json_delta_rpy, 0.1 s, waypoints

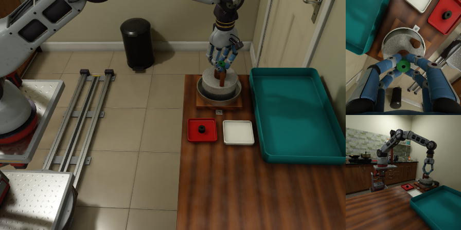R 940 261 971, 0 0 -100, -83 -55 0, 8, tips 19 -11 147, 18 13 146, -18 11 147, -18 -11 147. Camera 855 -561 1624, -8 66 -75, 100 7 -5

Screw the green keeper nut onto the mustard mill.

{"arm": {"position": {"x": -0.4, "y": -0.9, "z": 1.2}, "rotation": {"roll": -0.1, "pitch": -0.2, "yaw": 21.4}, "grip": 0.08, "thumb": {"thumb_x": 0.0, "thumb_y": -1.9, "thumb_z": 0.0}, "index": {"index_x": 0.0, "index_y": 1.5, "index_z": 0.0}, "middle": {"middle_x": 0.0, "middle_y": 1.8, "middle_z": -0.1}, "ring": {"ring_x": 0.0, "ring_y": -1.4, "ring_z": 0.1}}}
